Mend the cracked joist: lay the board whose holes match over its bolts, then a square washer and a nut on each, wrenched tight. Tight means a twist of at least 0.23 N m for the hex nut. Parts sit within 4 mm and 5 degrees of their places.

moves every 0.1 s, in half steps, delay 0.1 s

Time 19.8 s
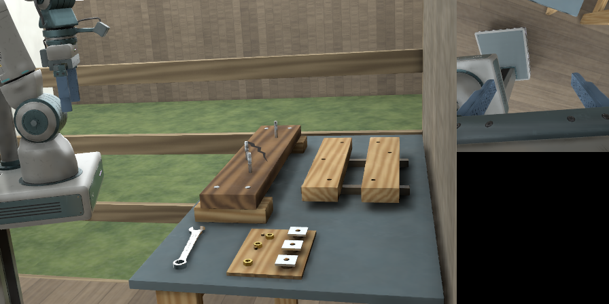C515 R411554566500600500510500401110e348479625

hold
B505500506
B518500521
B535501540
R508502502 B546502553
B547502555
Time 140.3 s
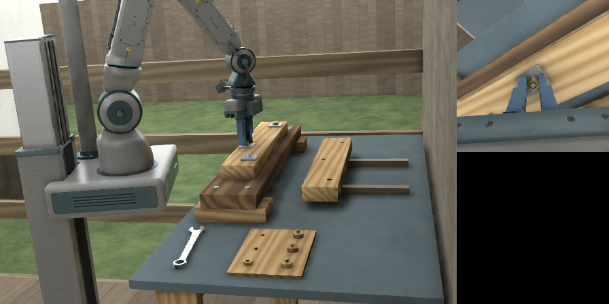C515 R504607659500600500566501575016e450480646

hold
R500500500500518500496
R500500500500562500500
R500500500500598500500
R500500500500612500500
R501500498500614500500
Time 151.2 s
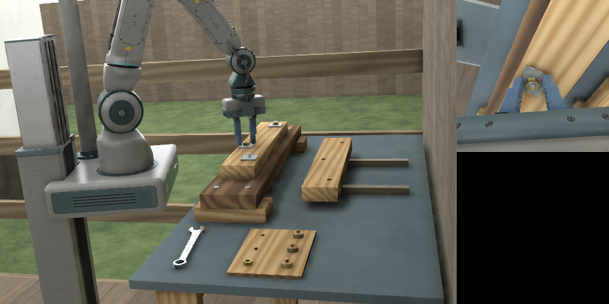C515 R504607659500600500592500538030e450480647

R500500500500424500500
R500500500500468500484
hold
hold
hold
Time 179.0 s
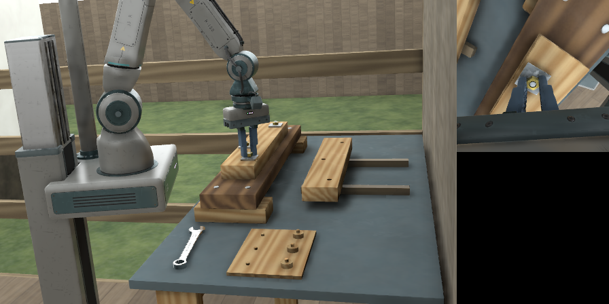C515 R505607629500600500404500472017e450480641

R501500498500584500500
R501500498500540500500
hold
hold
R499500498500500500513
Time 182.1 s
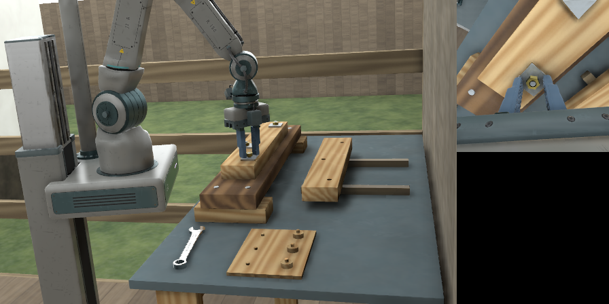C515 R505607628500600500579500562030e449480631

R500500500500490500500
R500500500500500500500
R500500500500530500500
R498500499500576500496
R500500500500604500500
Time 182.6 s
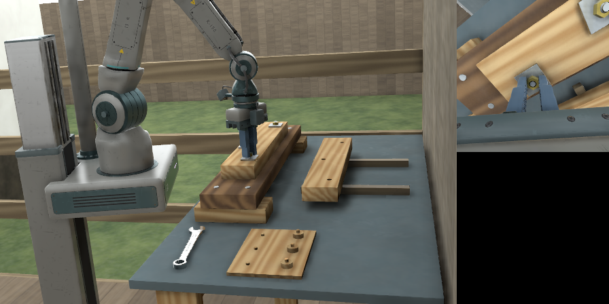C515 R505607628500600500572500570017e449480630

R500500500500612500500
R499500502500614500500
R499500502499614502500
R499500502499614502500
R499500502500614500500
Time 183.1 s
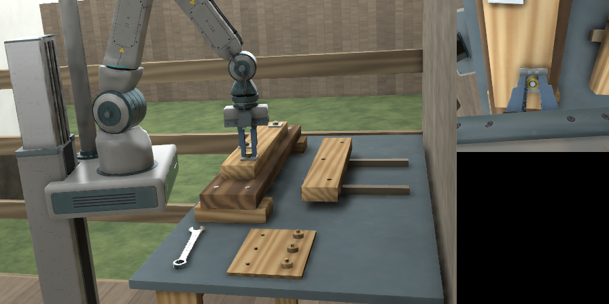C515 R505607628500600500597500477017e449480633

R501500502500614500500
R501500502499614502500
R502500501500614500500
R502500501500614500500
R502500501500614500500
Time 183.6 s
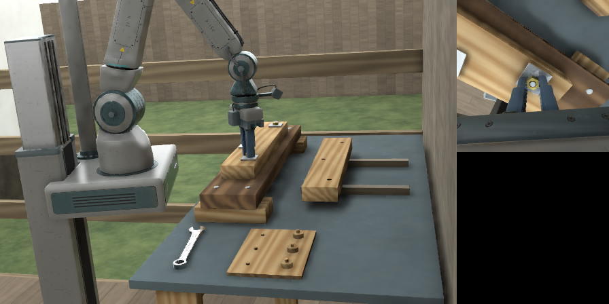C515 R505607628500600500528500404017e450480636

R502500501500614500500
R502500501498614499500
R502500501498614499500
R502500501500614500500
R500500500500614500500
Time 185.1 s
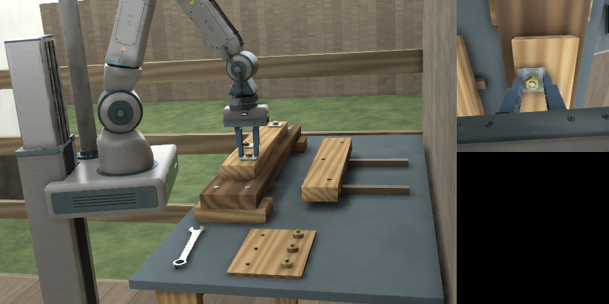C515 R505607629500600500402500521030e451480642

R500500500500488500500
R500500500500448500500
R502500501500408500500
R502498499500390500500
R500498500500386500500
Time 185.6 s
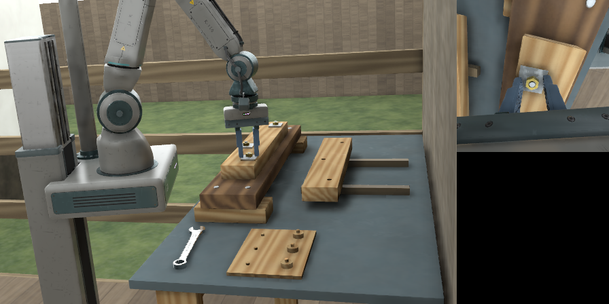C515 R505607629500600500401500486030e451480641

R498500499500386500500
R500500500500386500500
R501500498500386500500
R501500498502386501500
R500500500502386501500
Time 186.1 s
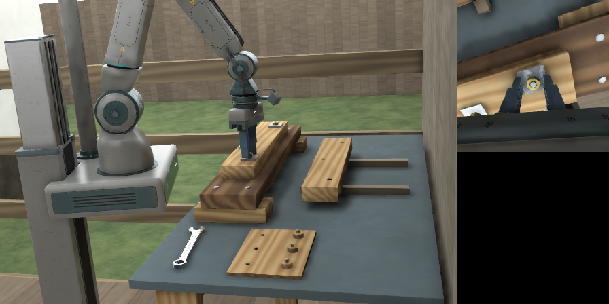C515 R505607629500600500463500407030e450480638

R500500500500386500500
R500500500500386500500
R500500500500386500500
R500500500500386500500
R498498499500386500500
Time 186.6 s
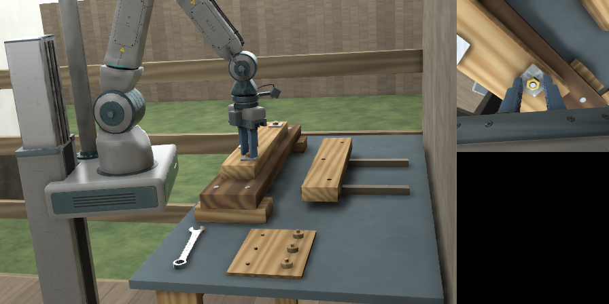C515 R505607628500600500562500421030e450480635

R500498500502386501500
R501500498502386501500
R501500498501386498500
R500500500501386498500
R500500500500386500500
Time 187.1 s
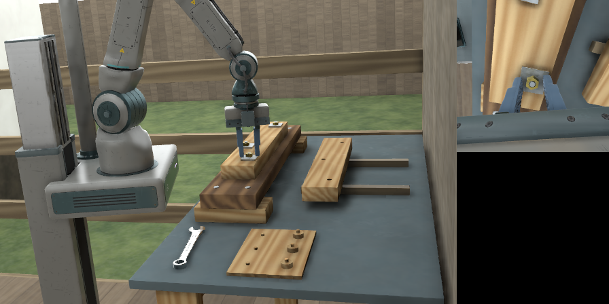C515 R505607628500600500599500515030e449480632

R500500500500398500500
R500500500500438500500
R500500500500478500484
R500500500
hold
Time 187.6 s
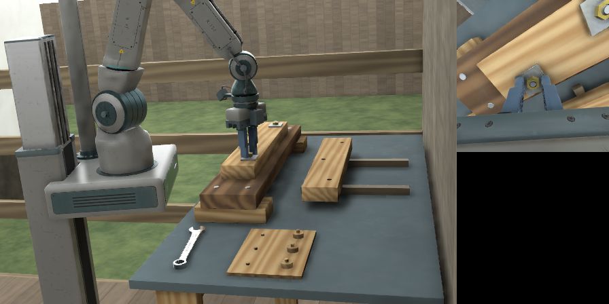C515 R505607628500600499566501575016e449480630

hold
R500500500500510500496
R500500500500550500500
R500500500500592500500
R500500500500612500500
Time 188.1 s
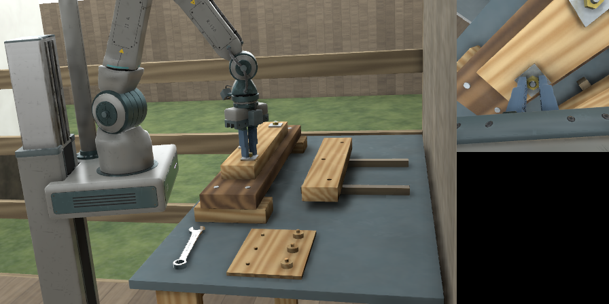C515 R505607628500600500583500556017e449480631

R500500500500614500500
R500500500500614500500
R500500500500614500500
R500500500500614500500
R500500500499614502500
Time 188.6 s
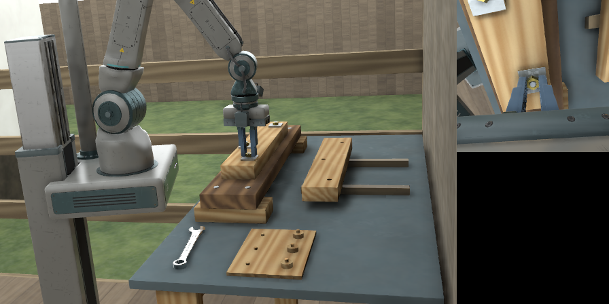C515 R505607628500600500590500457017e449480634

R500500500499614502500
R500500500499614502500
R500500500498614499500
R500500500498614499500
R500500500500614500500
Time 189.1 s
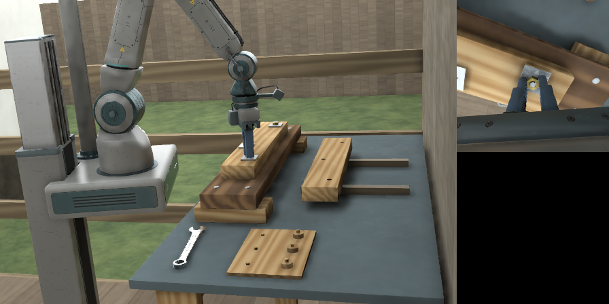C515 R505607628500600500508500400017e450480637

R500500500500614500500
R500500500500614500500
R500500500499614502500
R499500502499614502500
R499500502500614500500
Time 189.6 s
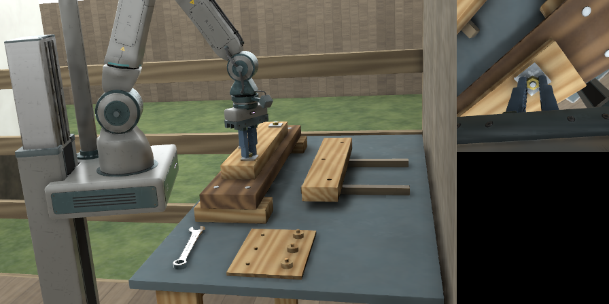C515 R505607629500600500417500444017e450480639

R499500502500614500500
R499500502500602500500
R499500502500562500500
R499500502500522500500
hold
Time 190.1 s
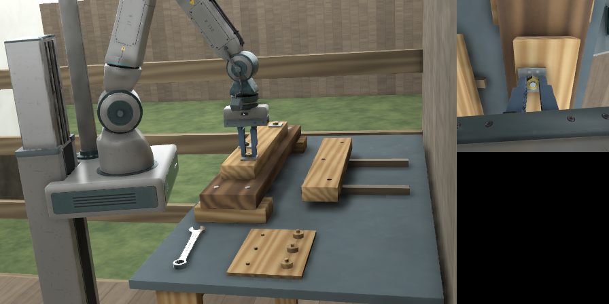C515 R505607629500600500402500520017e451480642

hold
R499500502500498500513
hold
hold
hold
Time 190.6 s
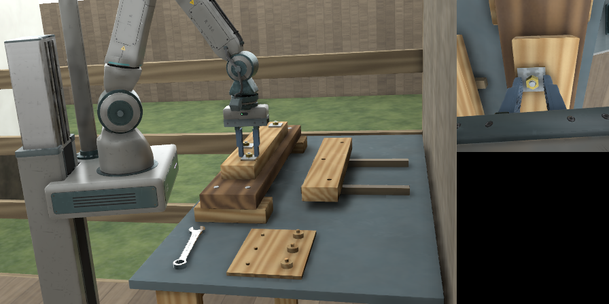C515 R505607629500600500402500520030e451480642

R501500498500490500500
R501500498500450500500
R501500498500408500500
R500498500500390500500
R500498500500386500500
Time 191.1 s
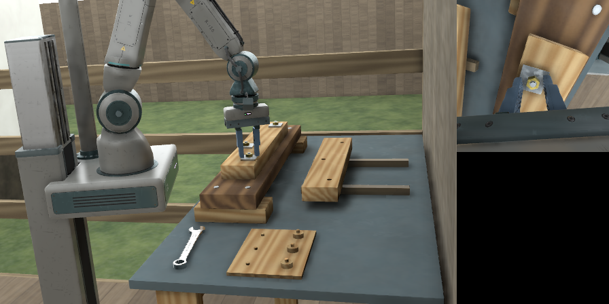C515 R505607629500600500403500476030e451480641

R500500500500386500500
R501500498500386500500
R498500499502386501500
R498500499502386501500
R500500500500386500500
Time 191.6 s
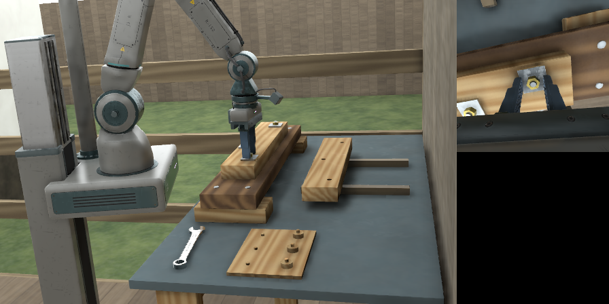C515 R505607629500600500473500404030e450480638

R500500500500386500500
R500500500500386500500
R500500500500386500500
R500500500502386501500
R500500500502386501500
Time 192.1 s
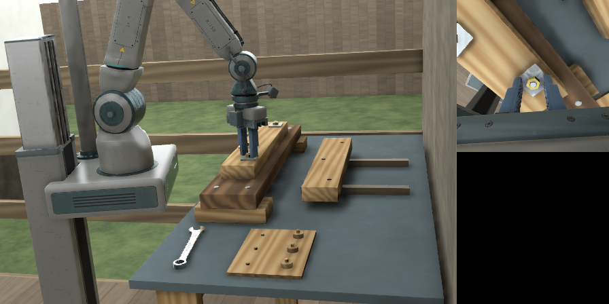C515 R505607629500600499570500428030e450480635

R501498498501386498500
R500498500501386498500
R500500500500386500500
R501500498500386500500
R501500498502386501500
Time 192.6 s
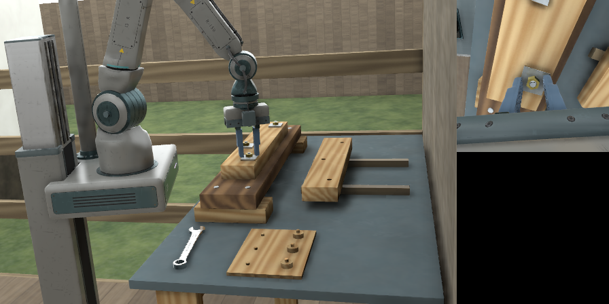C515 R505607628500600499597500525030e449480632

R498500499502398501500
R500500500500438500500
R500500500500478500484
hold
R500500500
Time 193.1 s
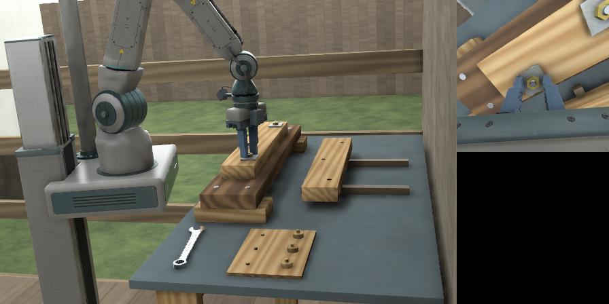C515 R505607628500600500566500575016e449480630

hold
R500500500500510500500
R500500500500550500496
R500500500498592499500
R500500500498612499500
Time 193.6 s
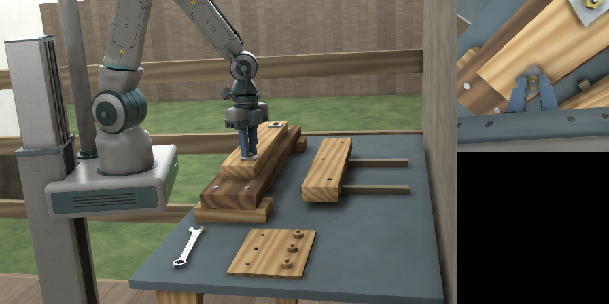C515 R505607628500600500583500556017e449480630

R500500500500614500500
R500500500500614500500
R500500500500612500500
R500500500499614502500
R500500500499614502500
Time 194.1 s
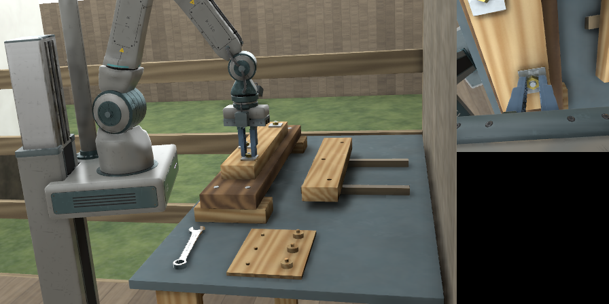C515 R505607628500600500590500457017e449480633

R500500500499614502500
R500500500500614500500
R500500500498614499500
R500500500498614501500
R500500500500614500500
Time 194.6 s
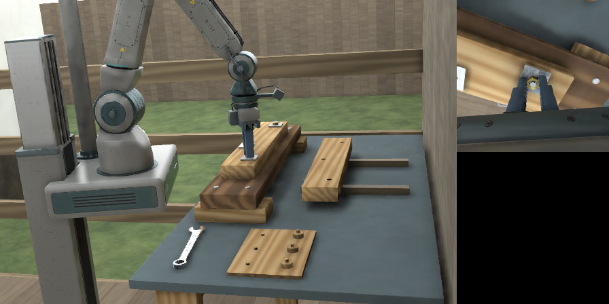C515 R505607628500600500508500400017e450480636

R500500500500612500500
R500500500500612500500
R500500500500614500500
R500500500500614500500
R500500500499614502500
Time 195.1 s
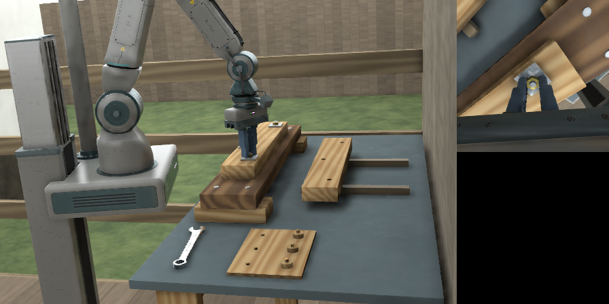C515 R505607629500600500418500443017e450480639

R500500500499614502500
R500500500498604499500
R500500500498562499500
R500500500500522500500
hold
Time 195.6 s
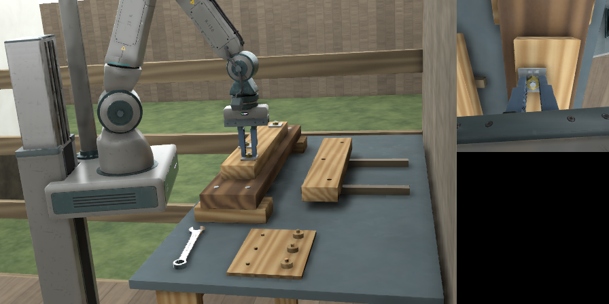C515 R505607629500600500402500518017e451480642

R500500500500498500500
hold
hold
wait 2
R500500500500500500513
hold
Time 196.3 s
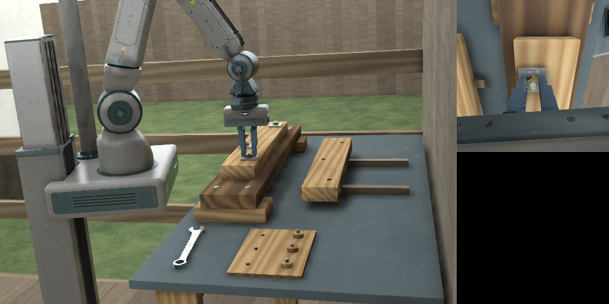C515 R505607629500600500402500518017e451480642

hold
hold
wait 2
R500486500
R499472498
R493466488
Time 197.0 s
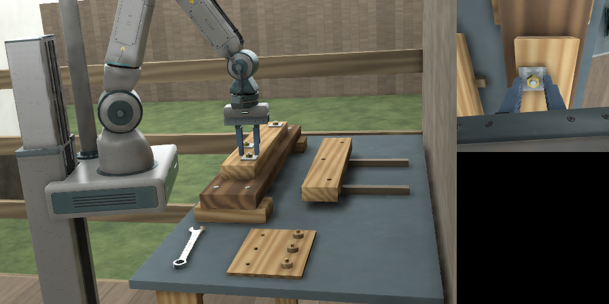C515 R505605629500600500402500518030e450480642

R484470475
R470482452
R457494432500498500500
R448508414
R442518404500498500508
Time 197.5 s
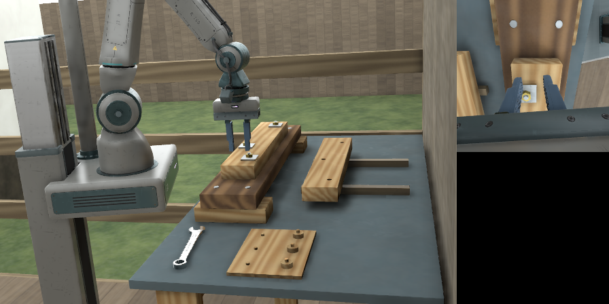C515 R498600617500600500401500517030e441478639

R439530401
R439538401
R443544402
R444546405500498500500
R444554411
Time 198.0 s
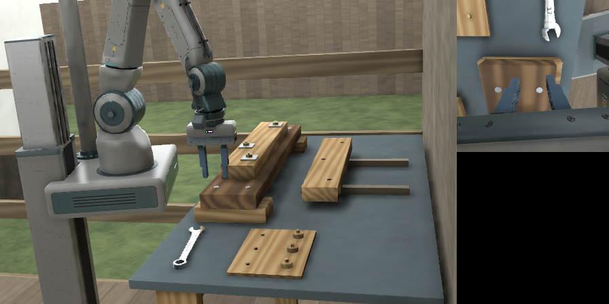C515 R482609591500600500401500517038e446479631

R448562419
R459564432
R468558445
R476544460498498499500
R484528475
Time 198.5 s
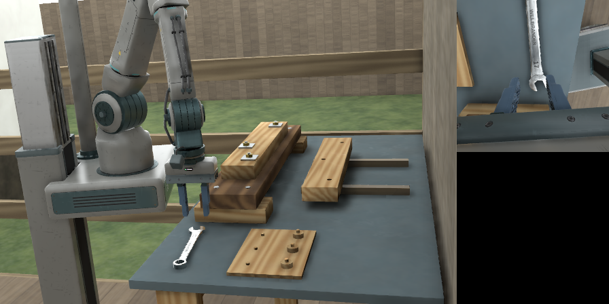C515 R470625572500600501401500516038e458487612

R493512488
hold
hold
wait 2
R497508495
R497518489
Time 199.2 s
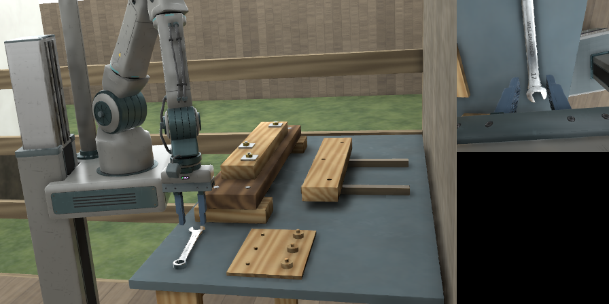C515 R469627570500600500401501515038e459490607

R496532484
R496538484
R496536491
R499526496
R500514500
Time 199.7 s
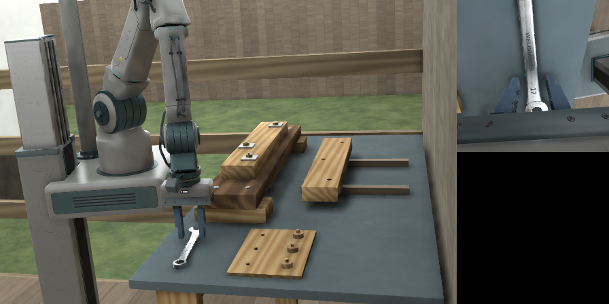C515 R468635566500600500401500515038e461495598

hold
hold
R500498500502500501462
hold
hold
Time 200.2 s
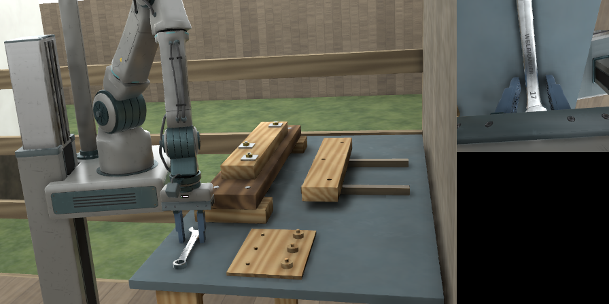C515 R468637566500600500401500515023e462496597

hold
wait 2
R500486500
R502466501
R505438505498496501500
R511416512498490501500
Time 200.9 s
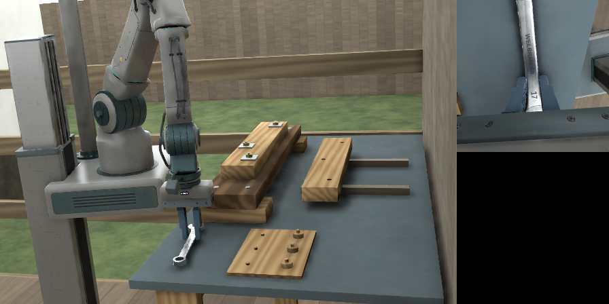C515 R468634566500600501401500515018e461494600

R522406525500478500500
R535410537500464500500
R556430560500444500500
R574452577500426500500
R583466588500416500500
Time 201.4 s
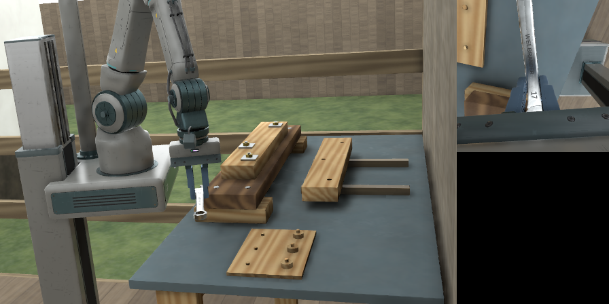C515 R476612575500600500401500488018e451482621

R586470591500414500500
R586472593502414501500
R586476593502414501500
R588482592501412498500
R586488591501414498500
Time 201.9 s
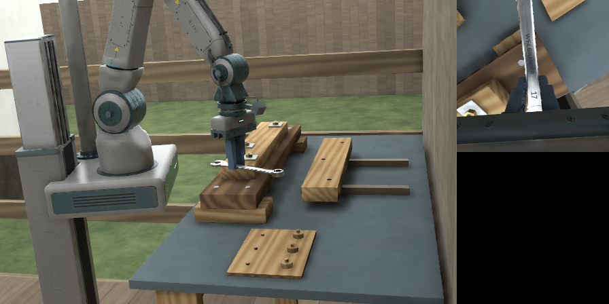C515 R498604599499600500439499421018e449480631

R578492585502422499500
R566494573502432501500
R550500552500450500500
R532504532501470498500
R515504515501486498500
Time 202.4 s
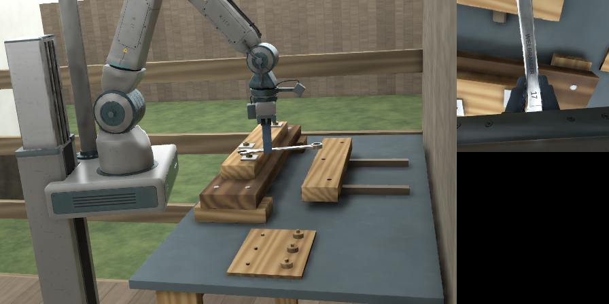C515 R517602620499600499502499400018e456482634

hold
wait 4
R500500500
hold
hold
hold
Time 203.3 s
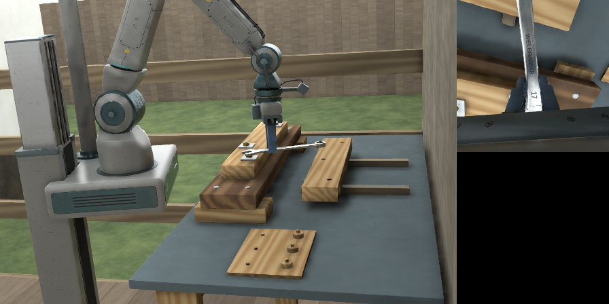C515 R519603621500600500508500400018e458483634

R504500507
R509500519
R518502532500498500500
R524504540
R523506542
R519510537
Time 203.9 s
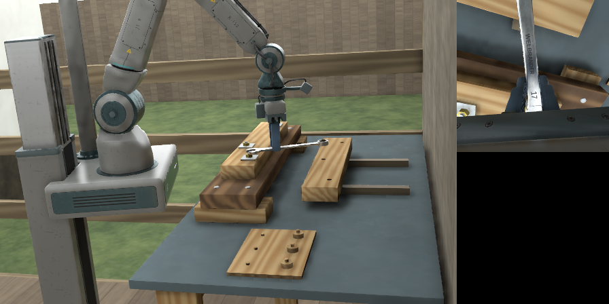C515 R523603627500600500508500400018e460484636

R510514522502498499500
R502518507
hold
R500502500
hold
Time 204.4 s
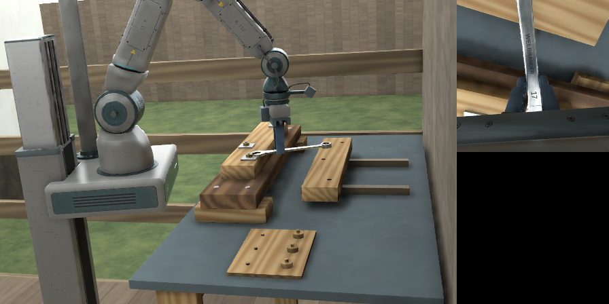C515 R525607632500600501509501400018e464485637

R500500500
R498500499
R494500498
R491498495
R489498495
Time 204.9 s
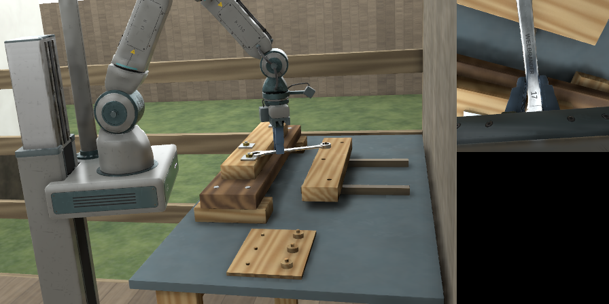C515 R524607632500600501509501400018e464485637

R489500495
R485500494
R489498495
R489498495
R489500495
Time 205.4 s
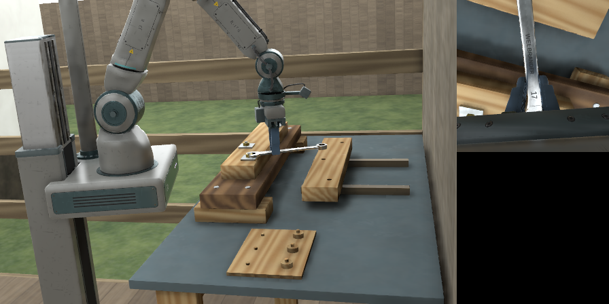C515 R522607631500600501509501400018e462484637

R489500495
hold
hold
R498498491498512501500
R500498485498524501500
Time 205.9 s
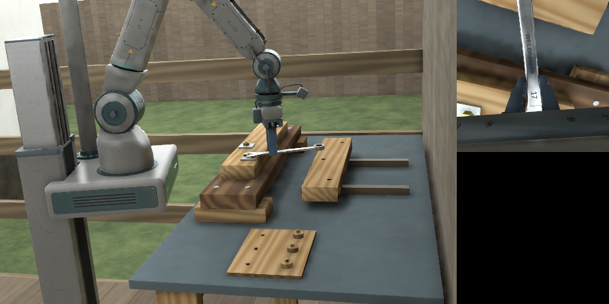C515 R520607630500600501508501400018e461484637

R499498483500530500500
R497498480500532500500
R497498480500532500500
R495498482499532502500
R495498482499532502500
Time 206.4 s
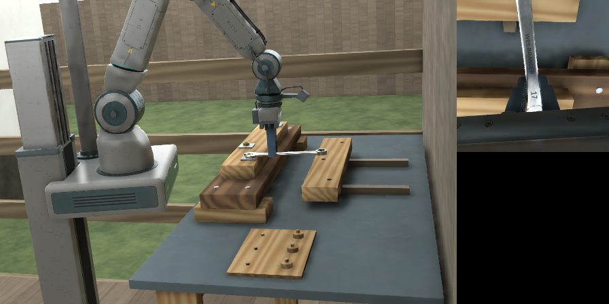C515 R520607626500600500481500402018e461484637

R493498479499534502500
R493498481499534502500
R493498481498532501500
R492498485498526501500
R493500488499520502500
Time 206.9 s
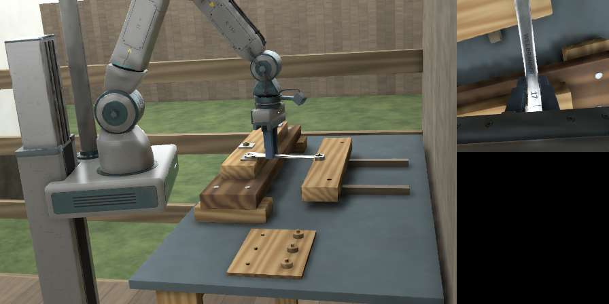C515 R519607623500600500456500410019e461484637

R493498490499516502500
R500498500500498500500
R499498502500494500500
hold
hold
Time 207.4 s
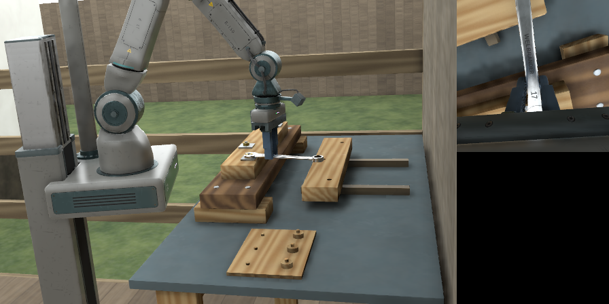C515 R519607622500600500452501412019e461484637

hold
R513500498
R526498495
R529486494
R519474499500498500500
R506468516498490499500
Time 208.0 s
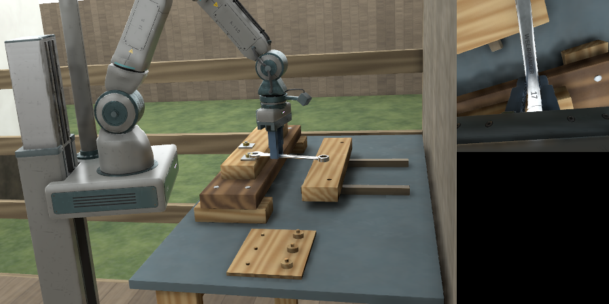C515 R523606621500600501453500412019e463485636

R495474540498478499500
R486484571500462500500
R481494594500450500500
R479502602500446500500
R481508596502448501500
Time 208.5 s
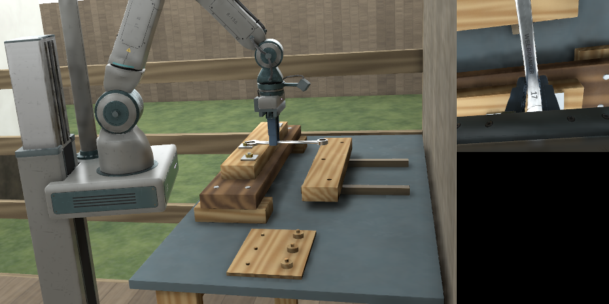C515 R521601635500600500477500403019e457482640

R485506573502460501500
R491504545500476500500
R496502522500488500500
hold
hold
